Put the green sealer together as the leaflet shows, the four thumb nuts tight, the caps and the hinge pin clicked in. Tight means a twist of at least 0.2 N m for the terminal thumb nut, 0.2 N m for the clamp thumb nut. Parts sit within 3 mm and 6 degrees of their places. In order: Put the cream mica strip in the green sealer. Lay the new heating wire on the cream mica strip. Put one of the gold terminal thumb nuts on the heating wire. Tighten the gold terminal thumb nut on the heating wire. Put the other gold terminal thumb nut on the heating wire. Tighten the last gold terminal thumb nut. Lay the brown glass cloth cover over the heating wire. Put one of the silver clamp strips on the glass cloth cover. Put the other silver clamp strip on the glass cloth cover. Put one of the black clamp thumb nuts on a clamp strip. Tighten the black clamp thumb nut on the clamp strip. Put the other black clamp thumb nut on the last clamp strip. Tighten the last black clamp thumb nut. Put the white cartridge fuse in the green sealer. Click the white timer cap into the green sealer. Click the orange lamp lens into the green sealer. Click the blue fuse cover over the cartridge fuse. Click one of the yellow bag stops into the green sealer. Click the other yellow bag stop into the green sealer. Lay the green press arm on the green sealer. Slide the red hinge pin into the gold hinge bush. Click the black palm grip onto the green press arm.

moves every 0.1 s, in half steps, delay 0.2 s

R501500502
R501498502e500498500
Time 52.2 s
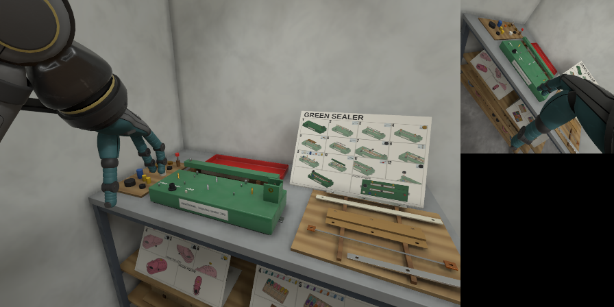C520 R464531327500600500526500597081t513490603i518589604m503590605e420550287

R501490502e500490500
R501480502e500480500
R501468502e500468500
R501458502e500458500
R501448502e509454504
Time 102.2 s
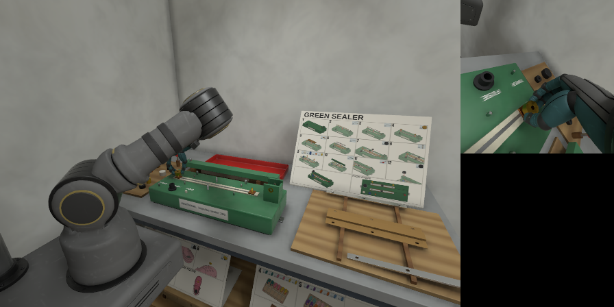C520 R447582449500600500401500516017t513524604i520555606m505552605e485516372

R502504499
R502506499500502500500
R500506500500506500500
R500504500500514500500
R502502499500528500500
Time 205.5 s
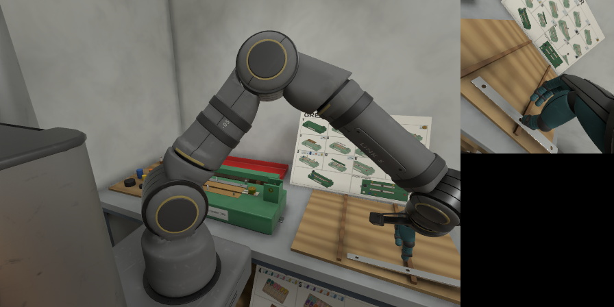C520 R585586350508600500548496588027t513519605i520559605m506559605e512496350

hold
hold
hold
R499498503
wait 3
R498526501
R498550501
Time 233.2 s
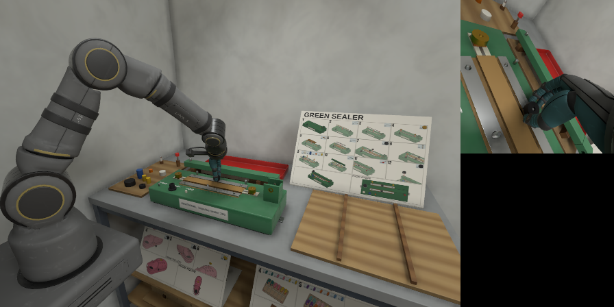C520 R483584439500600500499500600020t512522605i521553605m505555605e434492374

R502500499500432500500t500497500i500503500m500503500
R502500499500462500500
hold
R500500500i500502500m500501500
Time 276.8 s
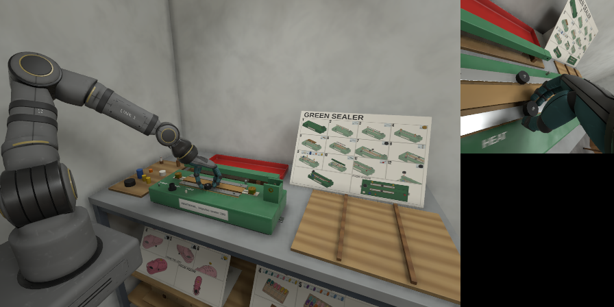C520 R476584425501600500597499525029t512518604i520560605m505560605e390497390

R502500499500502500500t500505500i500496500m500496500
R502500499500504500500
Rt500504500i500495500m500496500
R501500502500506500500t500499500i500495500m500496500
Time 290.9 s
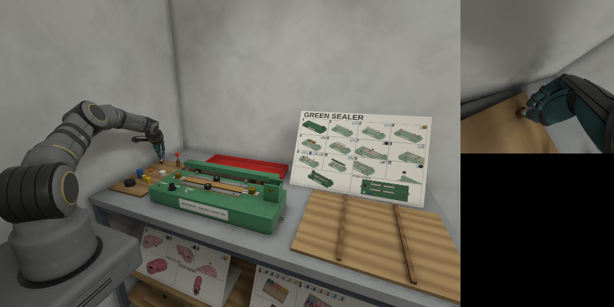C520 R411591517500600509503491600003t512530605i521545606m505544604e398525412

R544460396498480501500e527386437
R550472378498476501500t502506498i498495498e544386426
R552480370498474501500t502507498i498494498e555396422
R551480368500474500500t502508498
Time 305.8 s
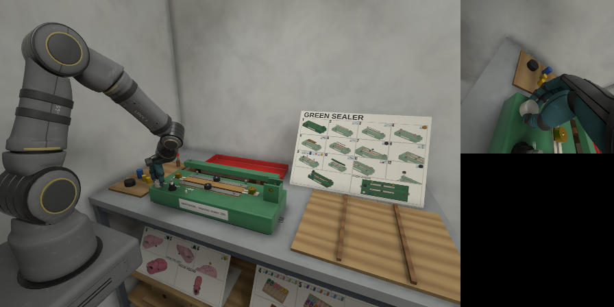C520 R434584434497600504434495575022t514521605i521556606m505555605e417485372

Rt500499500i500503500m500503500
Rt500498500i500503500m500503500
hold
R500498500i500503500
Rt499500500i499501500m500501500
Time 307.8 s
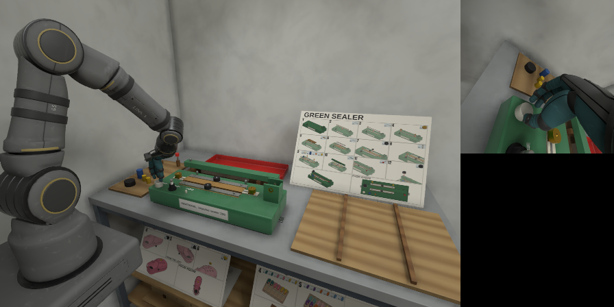C520 R434580434497600504434495575018t513523604i520553605m505555605e416484370

Rt500504500i500499500m500496500
R502504499t500503499m500499499
Rt500507498i499496499m500497499
R500504500t499500500i500499500m500499500
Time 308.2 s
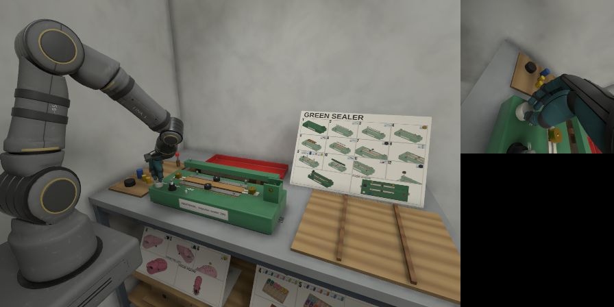C520 R434581434497600504434495575010t513527604i520550605m505550605e416484370

R501506502t500504499i500498499m500498499
R501510502t500505499m500498500
R501516502m500498499
R501520502
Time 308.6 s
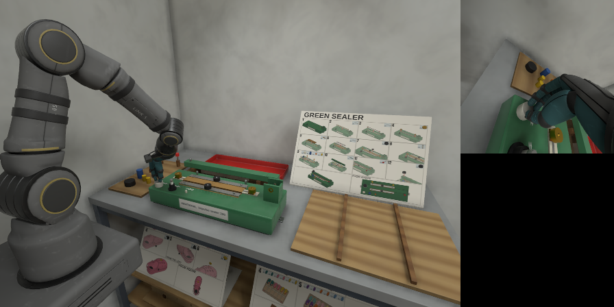C520 R434581434497600504434495575007t513529604i520547605m505548604e416485370

R499524503
hold
hold
R498512504
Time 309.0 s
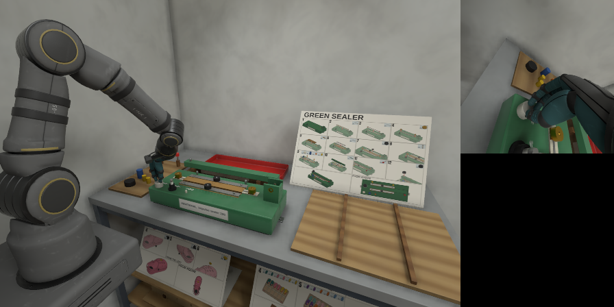C520 R434582434497600504434495575005t513530604i520547604m505547604e417485371

R498498504
R498482504
R498466504
R498466501
Rt500497501i500502501m500503501
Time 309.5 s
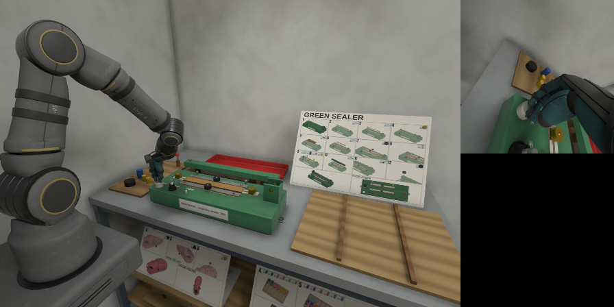C520 R434581434497600504434495575004t513530604i520547604m505547604e416485370

hold
hold
Rm500501501
hold
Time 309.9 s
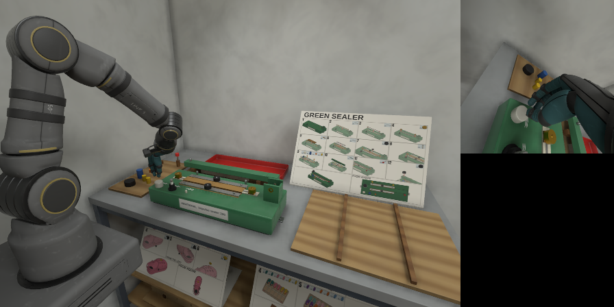C520 R433577434497600504434495575005t513531604i520548605m505548604e415484368

R495502515t500493500i500507500m500506500
R483506538t500490500i500510500m500510500
R469512568m500509500
R457516592500502500500
R450518606
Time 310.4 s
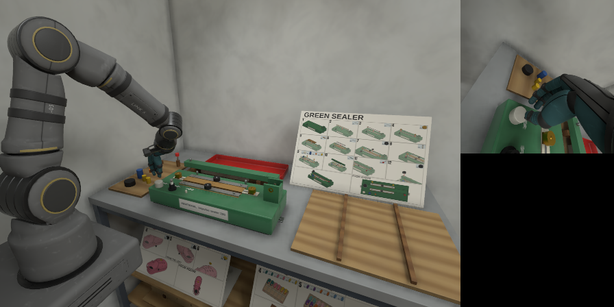C520 R433577436497600504434495575016t513525604i520554605m505554605e415484369

R447520612
R445520613500502500500e488536573
R445520613e484540573
R446520615
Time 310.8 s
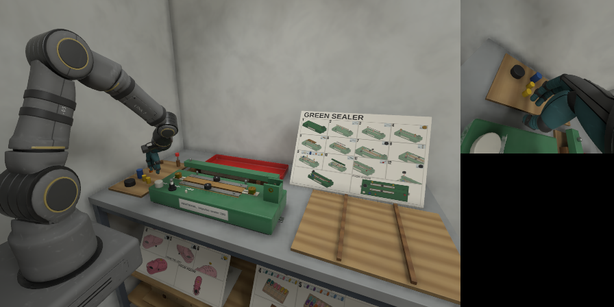C520 R425580452497600503434495575026t513520604i520559605m505559605e415488379

R446520615503502501500
R446520615
R447518612503504501500
R452520602
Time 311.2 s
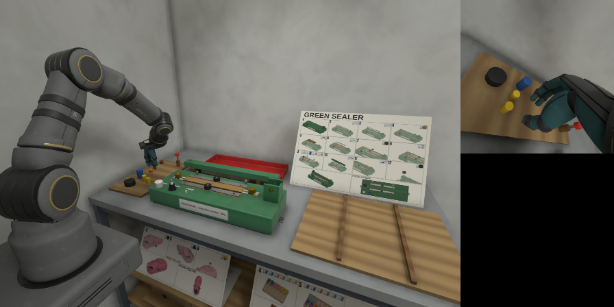C520 R416584471497600503435496576027t513520604i520559605m505559605e413495391

R461522582
R473520556
hold
R496504512
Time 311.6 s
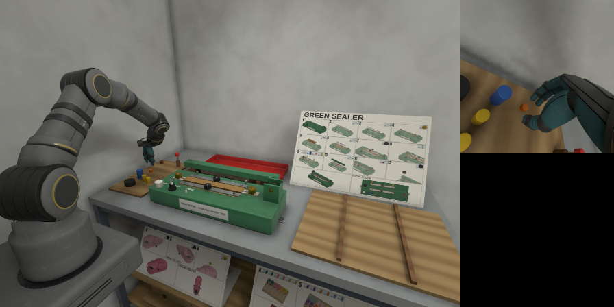C520 R408587488497600503436495576027t513520604i520559605m505559605e411505402

hold
hold
hold
hold
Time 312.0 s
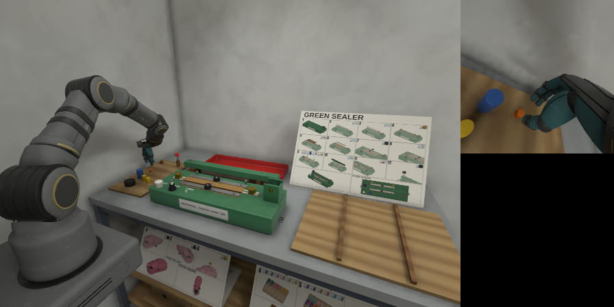C520 R406589492496600504436495577027t513520604i520559605m505559605e410508404

hold
R503498498
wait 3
R500518500
R499538503
R499552503
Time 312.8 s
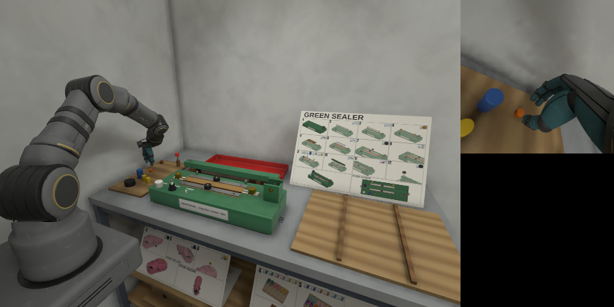C520 R407589492497600504436495577027t513520604i520559605m505559605e410508404

R499550503
R500534500
hold
hold
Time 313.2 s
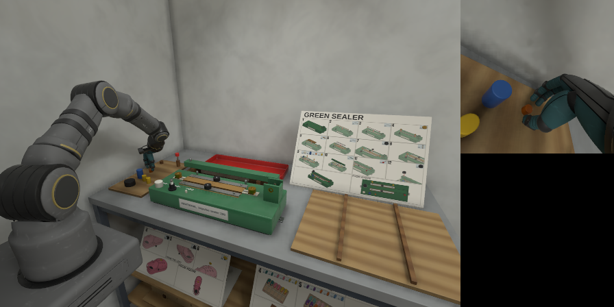C520 R406597492496600504436495577027t513520604i520559605m505559605e411511406

hold
hold
Rt500504500i500496500m500495500
hold
Ri500496500m500495500
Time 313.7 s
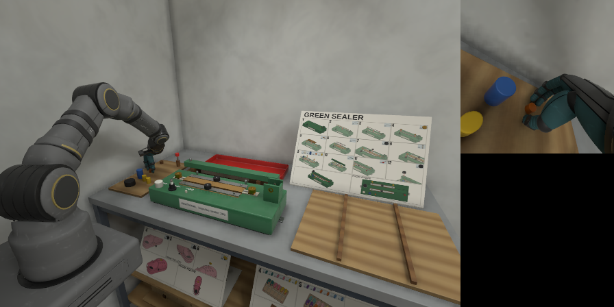C520 R406598492497600504436495577026t513520604i520559605m505559605e412512407

Rt500504500i500496500m500495500
Ri500496500m500495500
Rt500503500i500496500m500495500
Rt500503500i500496500m500495500
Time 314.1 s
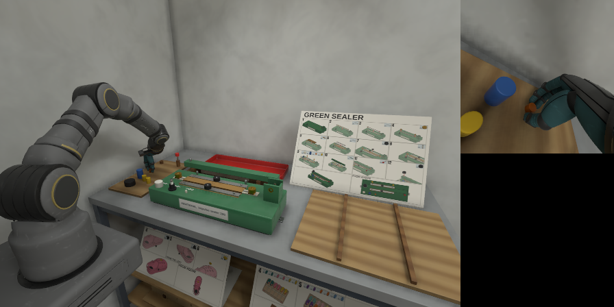C520 R406598492497600504436495577016t513525604i520553605m505553605e412512407

Rt500501500i500495500m500495500
Ri500499500m500499500
Rt500507498i499498499m500498498
Rt501513496i499497498m500496497
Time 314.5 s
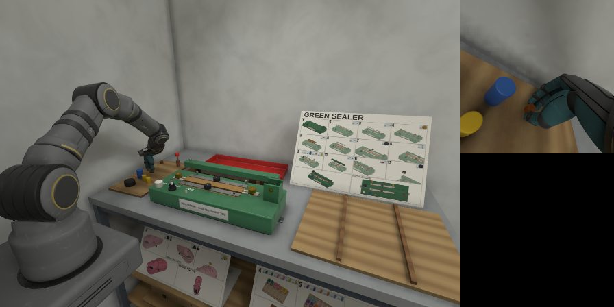C520 R406598492497600504436495577011t513525605i520550606m506548606e411512407

Rt501514496i499495498m499495497
R506490491i499494498m499494498
R518472475i499493498
R538460451500502500500
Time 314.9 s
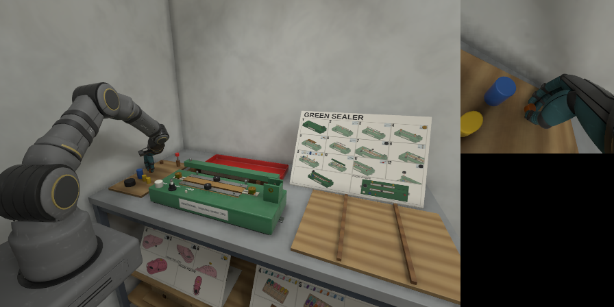C520 R406598492497600504436495577009t513528604i520550605m505548605e411512407

R559456427e512438451
R571458410
R577460399
R579462396
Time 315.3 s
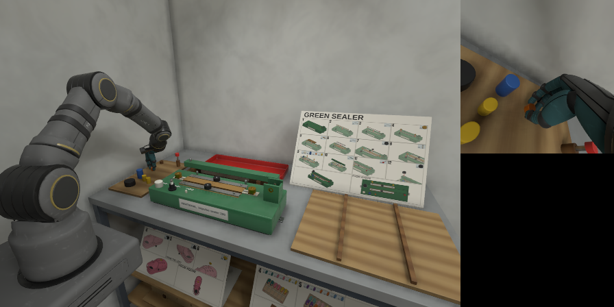C520 R412592484497600504437495577008t513528604i520550605m505547605e413506402

R581462395500502500500
R581462395
R579462396
R579464396
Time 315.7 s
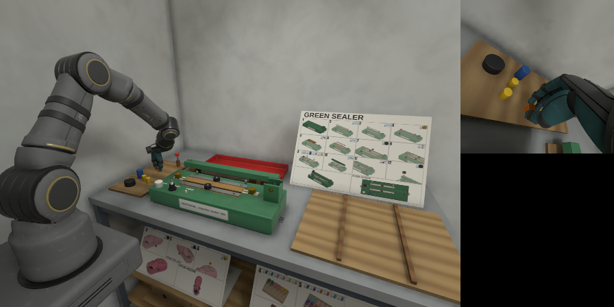C520 R425586467497600505437494578008t513528604i520550605m505547605e416496391

R582464396497502499500
R582464396
R582462396
R580462397
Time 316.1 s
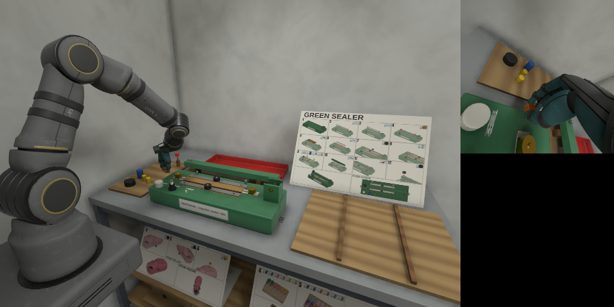C520 R438580450497600505438494578008t513528604i520550605m505547605e419489380

R580462397
R577476399
R572496407498502501500
R559524427
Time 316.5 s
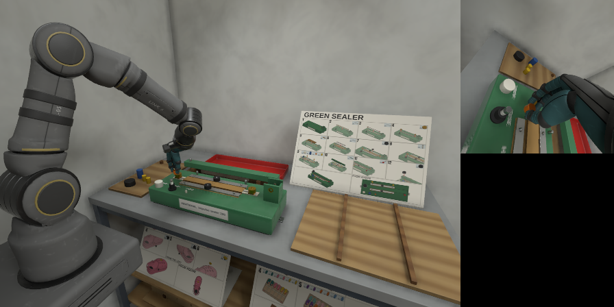C520 R451574433497600505438494578008t513528604i520550605m505547605e420486372

R539548453
R520552476e520514530
R508538490
hold
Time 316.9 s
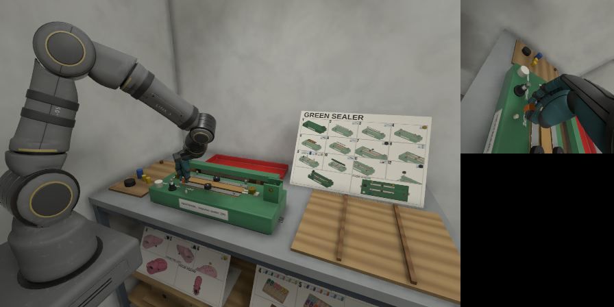C520 R459578421497600505439494579008t513528604i520550605m505547605e423486370

hold
hold
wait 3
R499500503i498492497m500496498
hold
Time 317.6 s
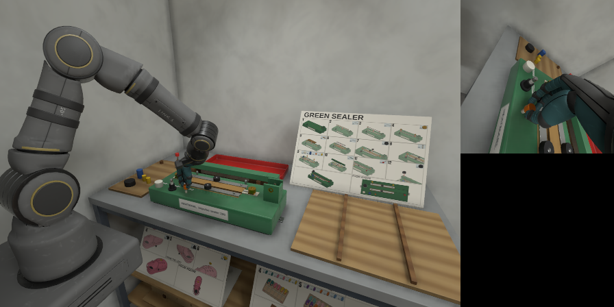C520 R460581421497600504439495579008t513528604i520550605m505547605e425487373

hold
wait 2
R500502500
R499504503
R499508503
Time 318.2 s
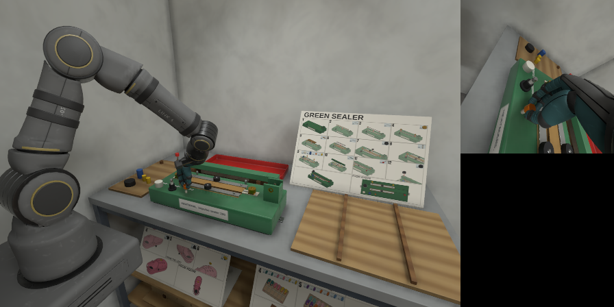C520 R460581421497600504439495579008t513528604i519550605m505547605e425487373

R499510503
R500510500
R500510500
R500510500
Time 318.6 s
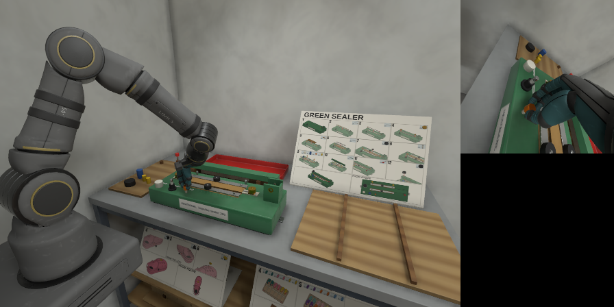C520 R459583421497600504439495579008t513528604i519550605m505547605e425488374

R501512502
hold
hold
hold
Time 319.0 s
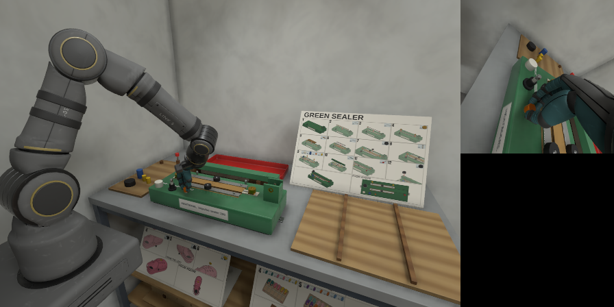C520 R459584421497600504439495579008t513528604i519550605m505547605e426488375

R500500500
hold
hold
Rt500506498i500496499m500498499
Rt501500500i500499500m500499500
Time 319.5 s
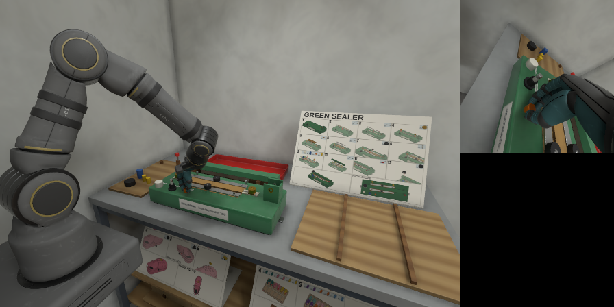C520 R459585421497600504439495579008t513528604i519550605m505547605e426488375

Rt500499500i500501500m500501500
Rt500499500i499502500m500502500
Rt500498500i500503500m500503500
Rt500498500i500503500m500503500
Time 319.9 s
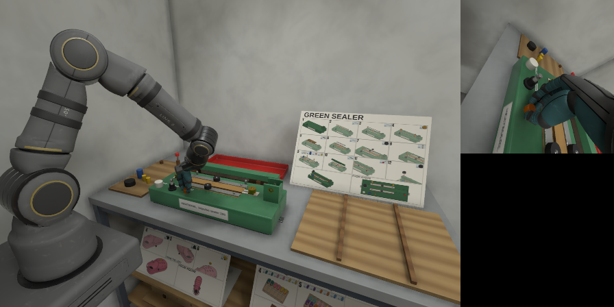C520 R459585421497600504439495579011t513526604i520551606m505548605e426488375

hold
Rm500504500
R502498499
R502496499
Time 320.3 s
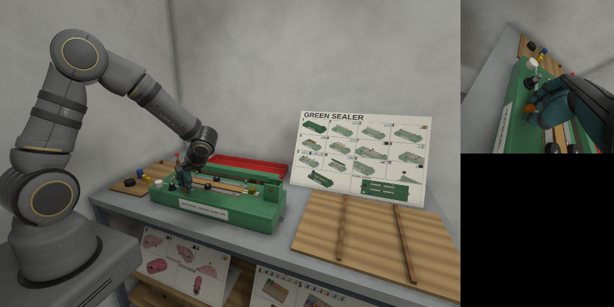C520 R459585421497600504439495579016t513524604i519554605m505551605e426488375

R502490499
R500480500
R500478500
R500482500
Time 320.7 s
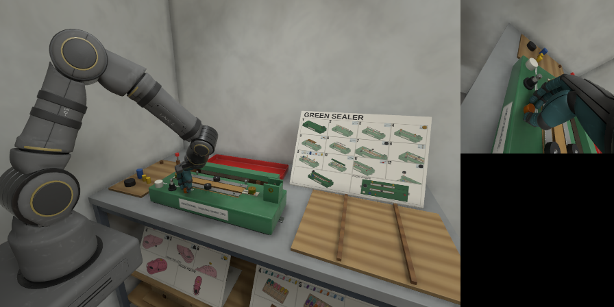C520 R459584421497600504439495579018t513524604i520554605m505554605e426488375

hold
hold
R500500500
hold
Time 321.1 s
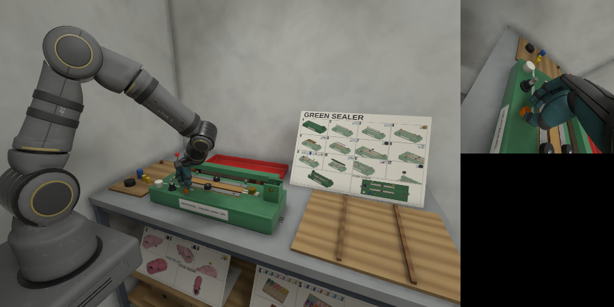C520 R459581421497600504439495579018t513524604i520554605m505554605e424487373

Rt500503500i500497500m501497500
Rt500505500i500495500m501495500
R501502502i500495500
Rt500504500i500495500m500495500
Rt500501500i500499500m500499500
R500502500t500505499i500497499m499497499
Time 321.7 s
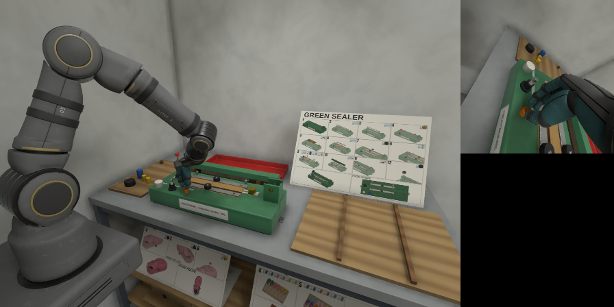C520 R459581421497600504439495579009t513529604i520550606m506550605e424487373

R502504499t500501500i500499500m500499500
R502506499t500504499i500497499m500497499
R502508499t500500501i501500500m500500501
R500510500t500503499i500498499m500498499
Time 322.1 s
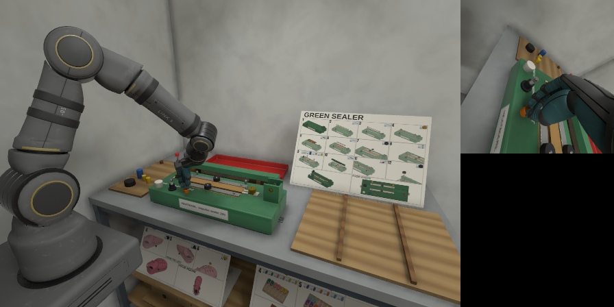C520 R459582421497600504439495579004t513531604i520547605m505547605e425487373

R500514500t500499500i500501500m500501500
R500518500t500499500
R500520500i500501501
Rt500502500m500501501
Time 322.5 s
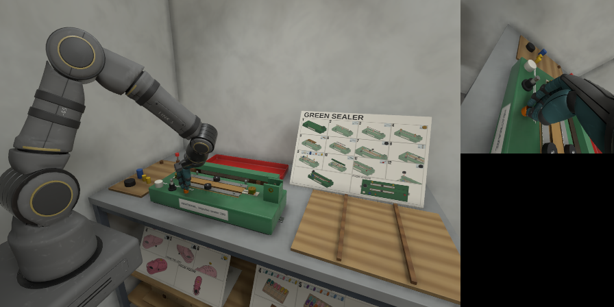C520 R459583421497600505439495579001t513533604i520546605m505546604e425488374

R500516500t501507498i499497499m500499500
R500506500t501511496i499495498m500496499
R500494500t501511496
R499476503
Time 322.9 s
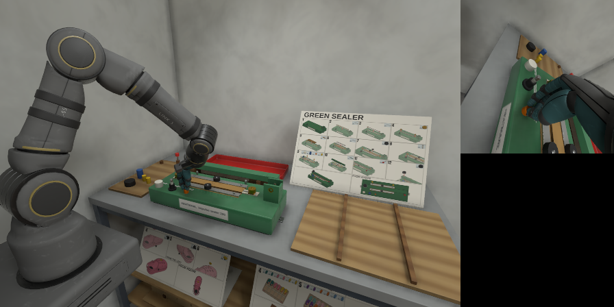C520 R459583421497600505439495579000t513533603i519546605m505546603e425488374

R499462503i499495498
R501464502t501507498
R500478500t499494502i501502501m500504502
hold
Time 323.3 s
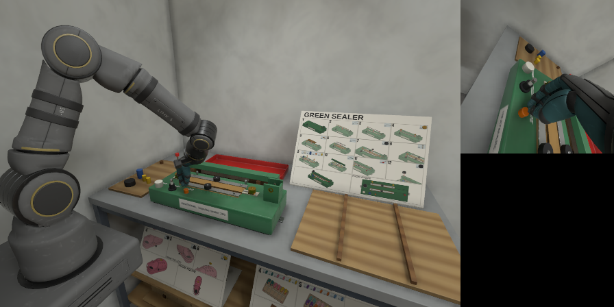C520 R459580421497600504439495579000t513538602i519545604m505544603e424487372

hold
Rt500497501
hold
R494490509500498500500t500493500i500506500m500506500
R479468522500494500500t500488500i500512500m500511500
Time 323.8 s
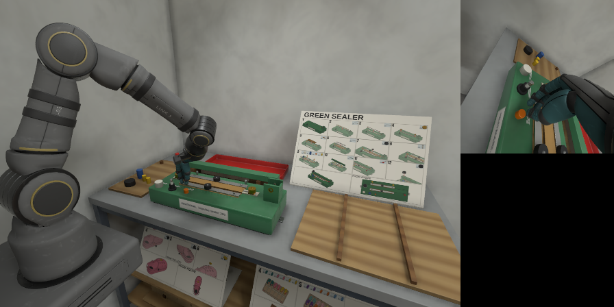C520 R459578421497600504439495579003t512532604i520547605m505547605e423486371

R453462545500490500500t500484500i500517500m500516500
R427476568500484500500i500513500
R409498586500480500500
R399512596500478500500
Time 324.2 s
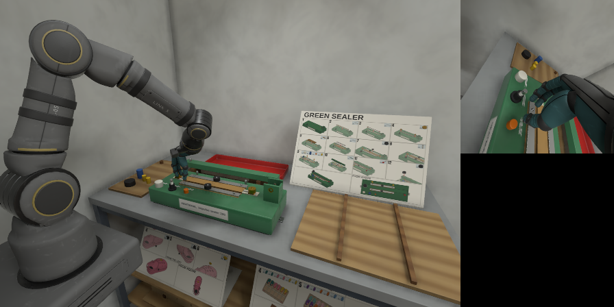C520 R455574425497600504436495577028t512520604i520560605m505560605e421485370

R397516600500478500500
R394518599501478502500
R394516599501478502500
R396518598501478502500
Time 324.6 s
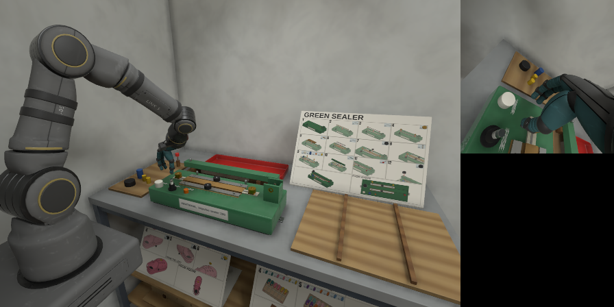C520 R439575441497600503427496568037t512515604i520564605m505564605e419486374

R396518598500478500500e479532562
R396518598502480499500e476536564
R393516598502480499500
R395516597503478501500
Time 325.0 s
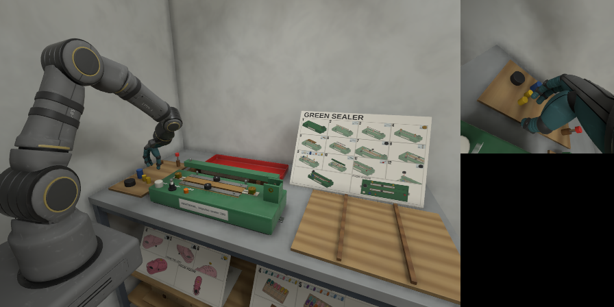C520 R421578458496600502419496559037t512515604i520564605m505564605e417490383

R404518589501480502500
R424522575501484502500
R447520551501488502500
R473512528503494501500
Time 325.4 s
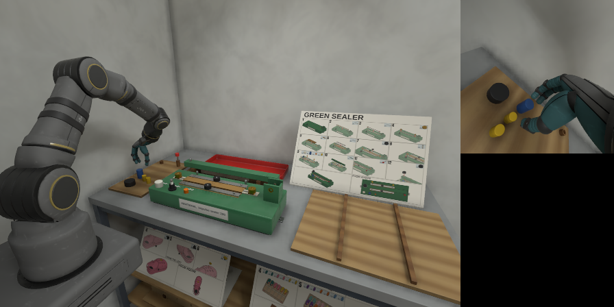C520 R404581473496600502413495548037t512515604i520564605m505564605e413498394

R490504511
hold
hold
R502500499500500500500
